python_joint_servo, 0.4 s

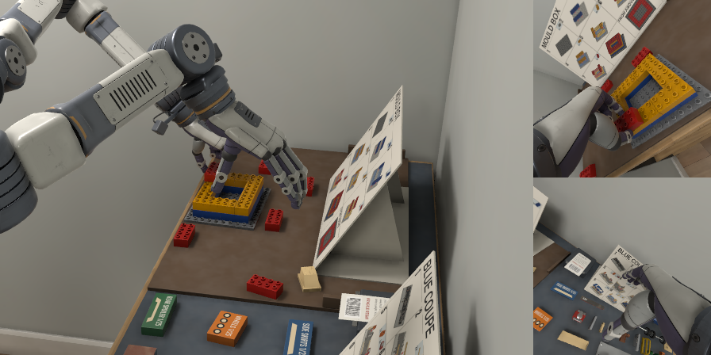R joints 106 26 -86 90 -109 85 -116, 621 -65 1223, 0 0 -100, 100 0 0, 96, tips 15 -12 123, 21 106 124, 4 106 125, -13 107 122, -28 104 102. L joints 19 104 -57 112 41 -21 47, 413 547 936, 2 21 -98, -100 5 -1, 16, tips 15 -25 124, 15 -66 125, 7 -45 63, -10 -43 56, -22 -42 51. Torso joints 765. Base. Camera 788 -1029 1742, -14 88 -45, 99 17 2
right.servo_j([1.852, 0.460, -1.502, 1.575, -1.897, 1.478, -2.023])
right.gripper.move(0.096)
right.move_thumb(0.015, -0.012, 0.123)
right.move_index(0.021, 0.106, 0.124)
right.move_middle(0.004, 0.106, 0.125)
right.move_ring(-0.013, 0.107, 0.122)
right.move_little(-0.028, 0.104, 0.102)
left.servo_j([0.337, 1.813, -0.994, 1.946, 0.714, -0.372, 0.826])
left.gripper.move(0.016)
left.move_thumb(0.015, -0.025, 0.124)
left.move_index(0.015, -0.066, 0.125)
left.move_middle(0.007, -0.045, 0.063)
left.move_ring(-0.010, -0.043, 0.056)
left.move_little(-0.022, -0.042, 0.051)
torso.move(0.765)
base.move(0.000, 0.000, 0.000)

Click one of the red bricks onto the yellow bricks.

right.servo_j([1.851, 0.450, -1.504, 1.562, -1.897, 1.477, -2.027])
left.servo_j([0.332, 1.771, -1.008, 1.903, 0.691, -0.357, 0.825])
left.gripper.move(0.000)
left.move_thumb(0.019, -0.061, 0.110)
left.move_index(0.021, -0.032, 0.109)
left.move_middle(0.007, -0.044, 0.063)
left.move_ring(-0.010, -0.042, 0.056)
left.move_little(-0.021, -0.041, 0.052)
